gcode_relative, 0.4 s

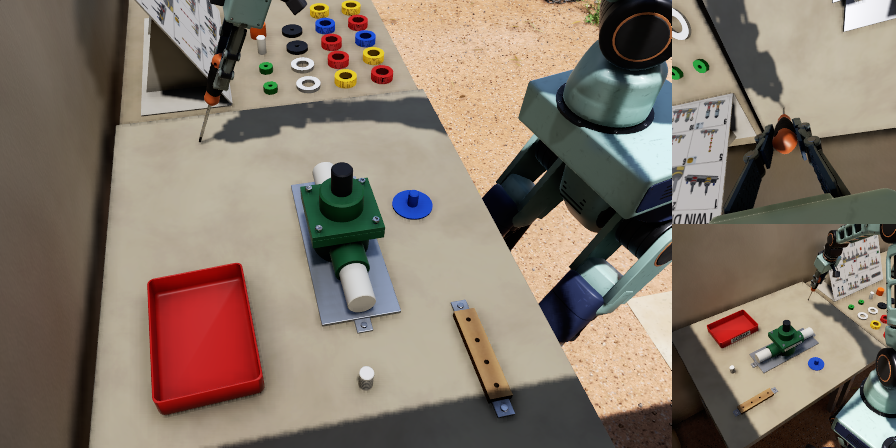R 559 -352 165, 33 -17 -93, 18 98 -11, 32. Base. Camera 726 516 717, -27 -62 -74, -92 40 1

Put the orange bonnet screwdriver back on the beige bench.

G91 G1 X56.9 Y-14.7 Z-26.3 A0.2 B1.1 C-0.2 S24.1
